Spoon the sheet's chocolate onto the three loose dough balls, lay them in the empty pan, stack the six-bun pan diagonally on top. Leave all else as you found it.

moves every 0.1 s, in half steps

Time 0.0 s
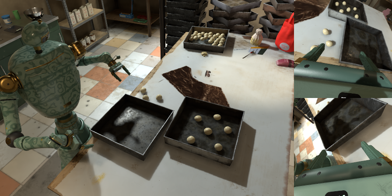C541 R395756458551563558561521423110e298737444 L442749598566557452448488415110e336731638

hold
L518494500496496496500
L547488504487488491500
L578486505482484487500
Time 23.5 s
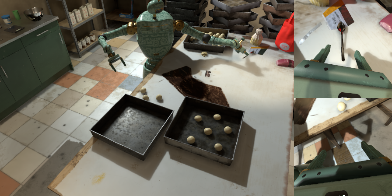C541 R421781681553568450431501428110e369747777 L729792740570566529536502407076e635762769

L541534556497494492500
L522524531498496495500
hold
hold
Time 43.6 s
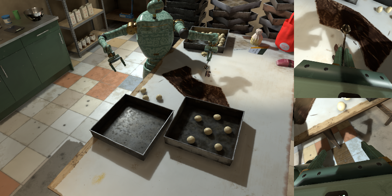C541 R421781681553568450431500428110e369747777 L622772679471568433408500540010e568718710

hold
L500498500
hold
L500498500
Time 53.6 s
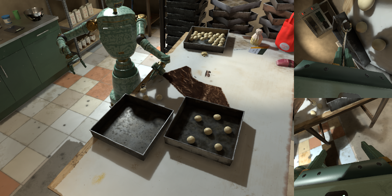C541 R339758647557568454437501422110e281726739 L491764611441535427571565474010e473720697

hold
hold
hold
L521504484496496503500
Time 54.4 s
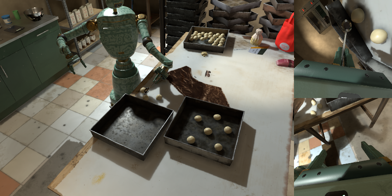C541 R340758647557568454437501422110e281726739 L499769603445526421572563470010e486729700

L506526487496494503500
L494522495
L484514496
L477510497
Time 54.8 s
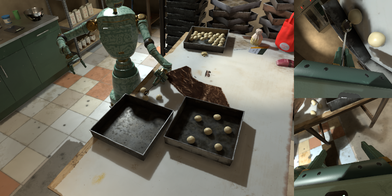C541 R339758647557568454437501422110e281726739 L497773601446524419572563471010e490733702

L475506496
L475506496
L473508495
L475510496
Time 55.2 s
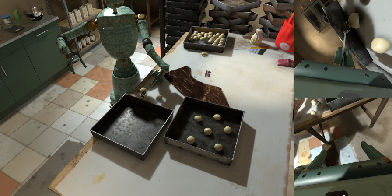C541 R339758647557568454437501422110e281726739 L492775600446524419572563471010e486734701

L477512497
L479514496
L480516495
L483518494
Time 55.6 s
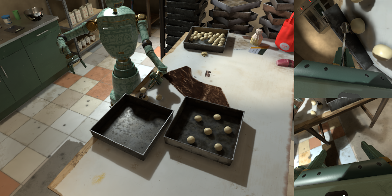C541 R339758647557568454437501422110e281726739 L487778599446524419572563471010e485736702

L485514495
L494500499
L506482505
L514462507
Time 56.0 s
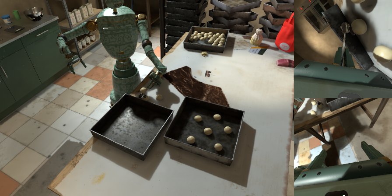C541 R340758647557568454437501422110e281726739 L487777599446525419572563471010e485736702

L521450508
L527440509
L529440510e488456485
L517460506
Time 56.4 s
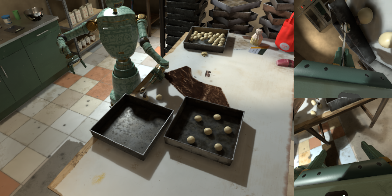C541 R340758647557568454437501422110e281726739 L492765601446524419572563471010e480728699

hold
L502498501
hold
L504496504502500501500
L521490517515494510500
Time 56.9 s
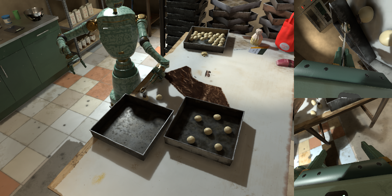C541 R340758647557568454437501422110e281726739 L493765601446525420572564472010e480726698

L538486535529486519500
L558492554538482523500
L573504568539480524500
L581516574539478524500
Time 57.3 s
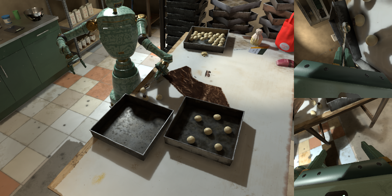C541 R339758647557568454437501422110e281726739 L504764611451536420562578498010e477719697

L581520579538476523500
L580522581538476523500
L578520582536474522500
L579522582534472522500e535478502
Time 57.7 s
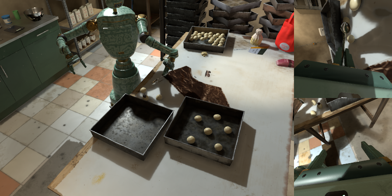C541 R339758647557568454437501422110e281726739 L521768628458549424545584530010e482715696

L577522583532470521500
L575522587532470521500
L572520588530468520500
L571520590529466519500
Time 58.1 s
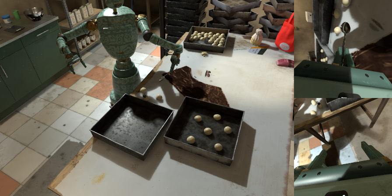C541 R340758647557568454437501422110e281726739 L537773646467561428522580556010e490711697

L571518591528464521500
L569516590528464521500
L566516591527462518500
L563516592523462516500
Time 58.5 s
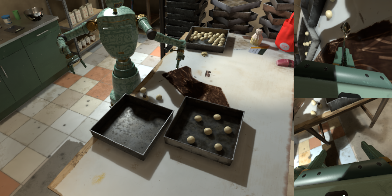C541 R340758647557568454437501422110e281726739 L552777666476570433493567574010e498710700

L561514593523460516500
L560514595522458518500
L559512597521456517500
L556510598518456513500
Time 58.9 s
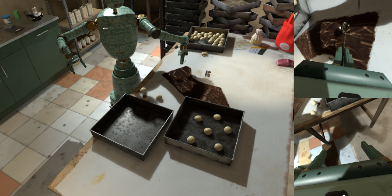C541 R340758647557568454437501422110e281726739 L564780686486578439461552576010e507709703

L554510597518454513500
L552510598518452513500
L552508598515450514500
L550508597512448513500
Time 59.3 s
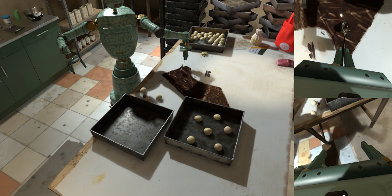C541 R340758647557568454437501422110e281726739 L575783707498584446431538562010e516710708

L546508590511446510500
L537510574511446510500
L528514547507452508500
L511526505504472504500
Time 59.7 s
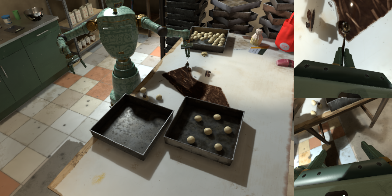C541 R340758647557568454437501422110e281726739 L584785723511588454410528533010e521710711

L496534467502490501500
L488528438
L487514424500500500500
L485506419
